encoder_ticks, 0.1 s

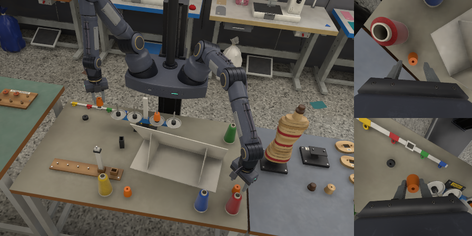R joints 22 19 -12 135 -27 12 -38, 295 -325 130, 12 7 -99, -50 87 0, 34. L joints 16 71 -20 39 0 63 -66, 629 420 70, 0 0 -100, -71 -71 0, 58. Torso joints 570. Base. Camera 1326 176 1099, -71 -6 -70, -14 99 6
2295,2268,1906,3587,1742,2189,1613,34,2228,2855,1825,2496,2049,2768,1293,58,570,0,0,2048

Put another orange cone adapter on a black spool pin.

2253,2162,1940,3593,1765,2307,1625,23,2228,2856,1825,2495,2049,2768,1293,58,570,0,0,2048
